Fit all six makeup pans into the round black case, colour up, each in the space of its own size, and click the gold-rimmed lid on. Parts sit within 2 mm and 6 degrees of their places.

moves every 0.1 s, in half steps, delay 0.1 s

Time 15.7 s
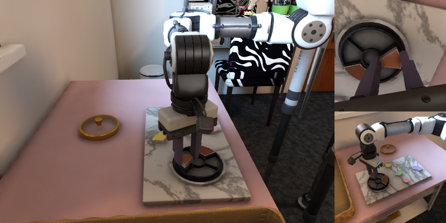C531 R510593348500600500411500455030e513541438

R500512500
R500512500
R500512500
R500508500
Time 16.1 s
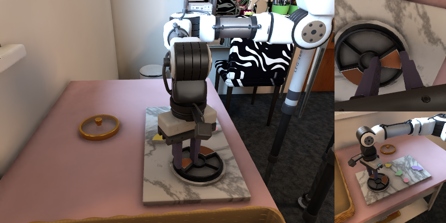C531 R510596348500600500411500455030e513541438

hold
hold
R500502500500500500514
hold
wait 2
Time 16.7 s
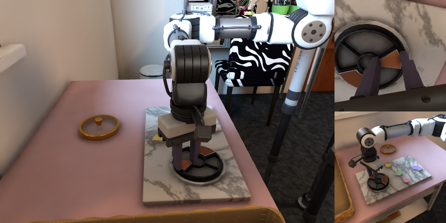C531 R510597348500600500411500455032e513542438

hold
hold
R500492502
R501482508
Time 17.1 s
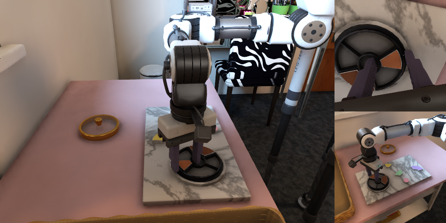C531 R510597348500600500411500455044e513541439

R506480532500502500500
R512488567500504500500e508492566
R517496591500506500500e517498593
R518500603500506500500e524500600
